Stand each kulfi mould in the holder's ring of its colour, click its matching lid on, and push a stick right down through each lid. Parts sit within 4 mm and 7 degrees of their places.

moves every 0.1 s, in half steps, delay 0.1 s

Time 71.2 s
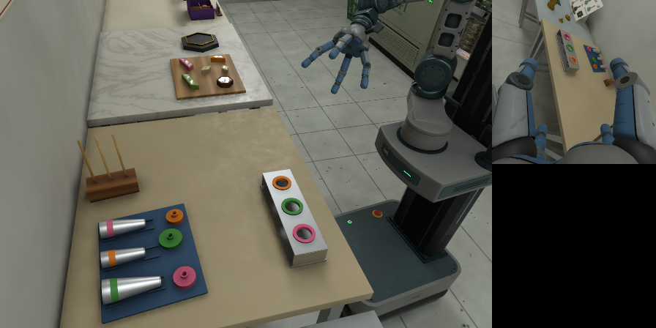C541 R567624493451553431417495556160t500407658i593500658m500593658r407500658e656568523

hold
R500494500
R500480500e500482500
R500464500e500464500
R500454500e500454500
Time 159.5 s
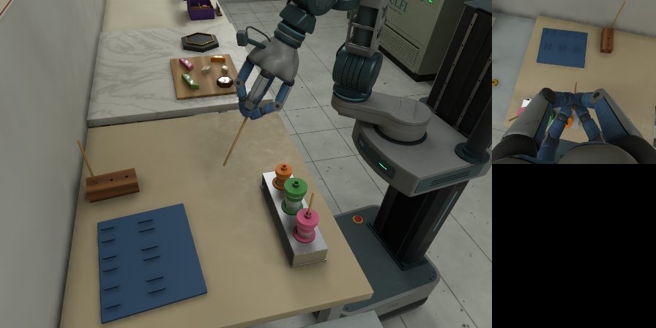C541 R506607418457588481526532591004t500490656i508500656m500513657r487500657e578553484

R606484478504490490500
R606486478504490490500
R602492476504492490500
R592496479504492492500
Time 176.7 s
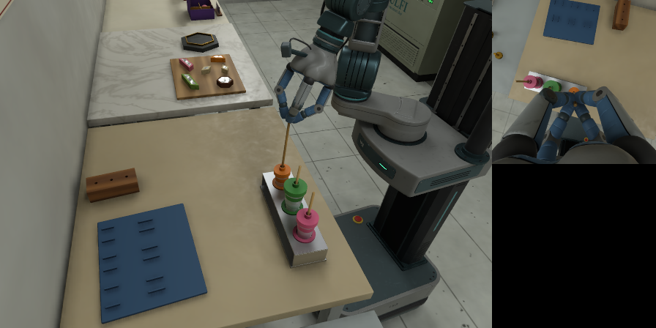C541 R527614423465592481523529593004t500490657i513500657m500513657r491500656e585553497

R492496496m501497499
R500496500
Ri496501498m501497499r502501499
Ri496501498m501497499r502501499
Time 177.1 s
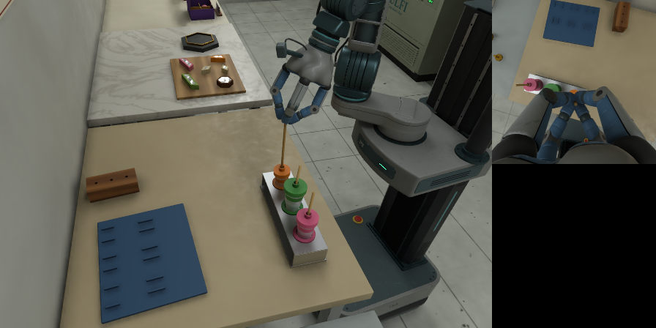C541 R525613422465591480523529593004t500490657i513500657m500513657r490500657e584553495

Ri496501498m501497499r502501499
R500502500t500504498i493501497m502494497r505501498
R500510500t500510494i483501491m502484491r515501491
R500524500t500517489i473501482m502474483r525501483
R502540502t501520487i469501478m502471479r528501479
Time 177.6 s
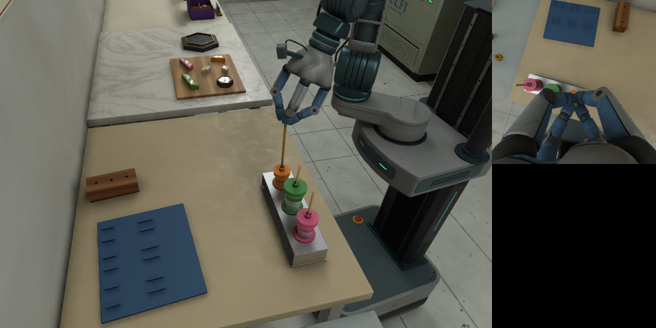C541 R525614422464591480523529593001t500491656i512500657m500511656r492500656e584553495

R502554502i469501478m502472480r528501480
R504560504i470501478m502472481r527501480
R504562504t501519487i470501478m502473481r527501480
R504558502t501519487i470501478m502473481r527501480
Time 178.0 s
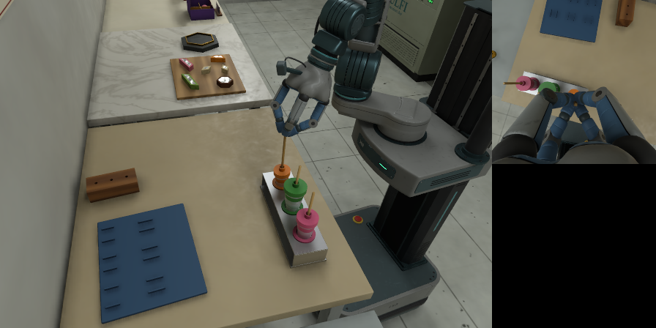C541 R526624422464591480523529593000t500491656i512500656m500510656r492500656e584553495

R502552502t501519487i470501478m502473481r527501480
R502546502t501519487i470501478m502473481r527501480
R502540502t501519488i470501478m502473481r527501480
R500538502t501518488i470501478m502473481r527501480
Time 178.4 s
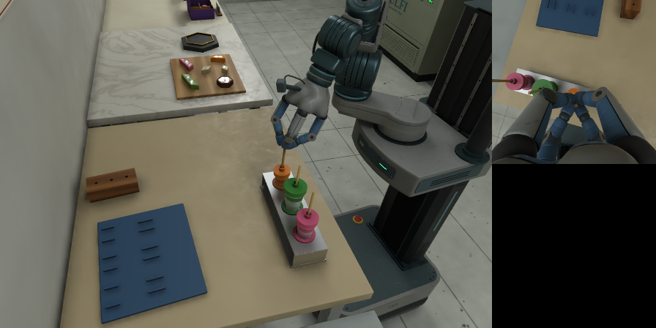C541 R527634423464591481523529593000t500492655i512500656m500510656r493500655e584553494

R500538502t501518488i470501478m502473481r527501480
R500536502t501519488i470501478m503473481r527501480
R500532502t501519487i470501477m503473481r527501480
R502524502t501519487i470501477m503474482r527501480
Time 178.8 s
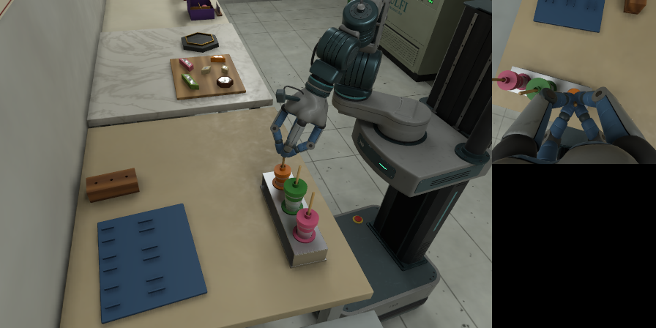C541 R527640423464591480523529593000t500491656i512500656m500510655r493500655e583553493

Rt500519488i469500478m500473481r526500481
hold
R498516502
hold
R498514502
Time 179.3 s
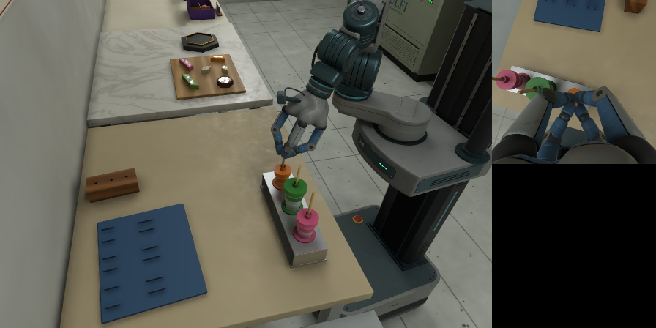C541 R527641423464591480522530593000t500491656i513500657m500509654r494500654e583553493

R498508502r526500481
R498506502t500511493i481500489m500485490r515500490
R498504500t500501499i498500499m500498499r502500499
R498502500t500498500i502500500m500502500r498500500
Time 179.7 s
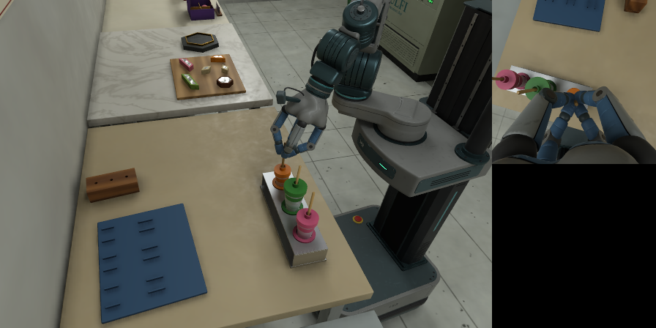C541 R527640423464591480523529593000t500491656i514500657m500509655r494500654e583553493

R498500500t500496500i504500500m500504500r496500500
Rt500491500i508500499m500510500r490500500
R500496500t500489501i509500499m500513502r488500502
R500488500i505500500m500509502r489500502
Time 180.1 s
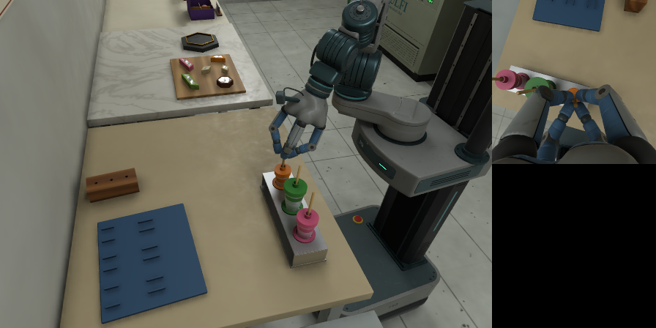C541 R527640423464591481523529593012t500484656i519500657m500515655r488500655e583553493

R500474500r493500502
R508458504r496500501
R524444512m500501501r497500501
R546446511498500504500
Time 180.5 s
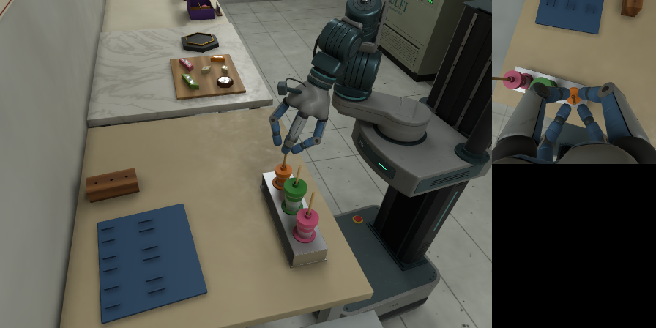C541 R528634424464591480523529593026t500477657i523500657m500522657r479500657e584553495

R564464499494500514500
R566484489490502518500e483504534
R552494485492500514500
R534496491496500510500
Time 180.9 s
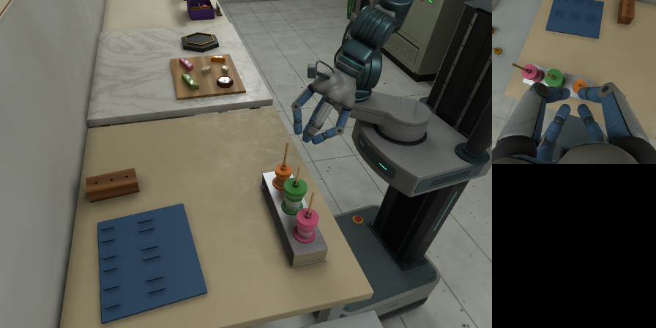C541 R540627423456586476520536591027t500477657i523500657m500523657r477500657e584554505

R514498496498500504500
hold
hold
hold
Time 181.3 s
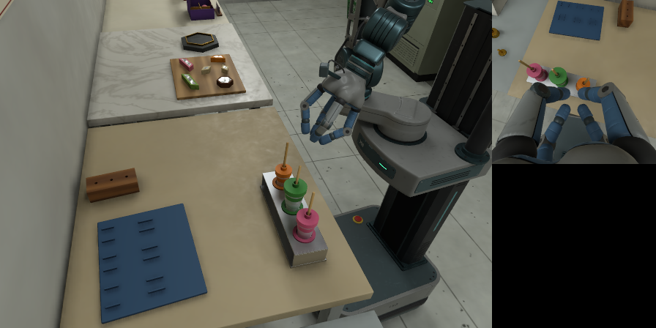C541 R543626423453585474519538591027t500477657i523500657m500523657r477500657e582554505

hold
hold
hold
hold
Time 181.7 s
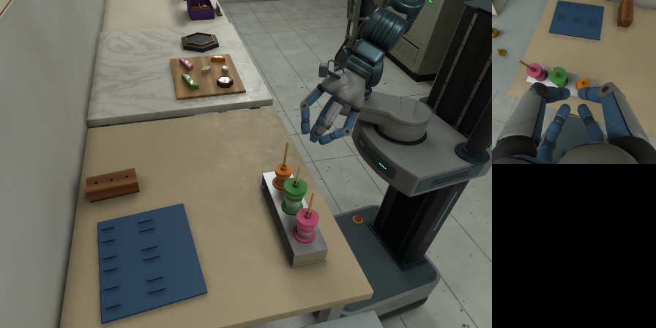C541 R543626423454585474519538591027t500477657i523500657m500523657r477500657e582554505

hold
hold
hold
hold
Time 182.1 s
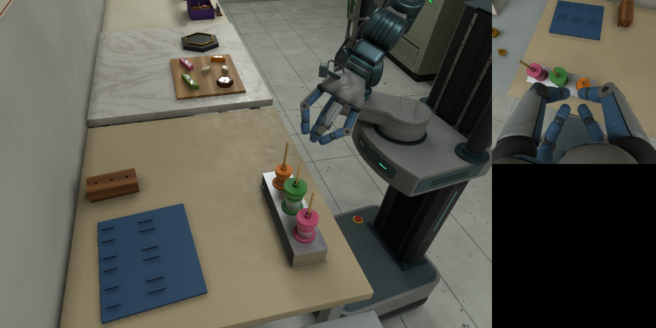C541 R543626423454585474519538591027t500477657i523500657m500523657r477500657e582554505

done
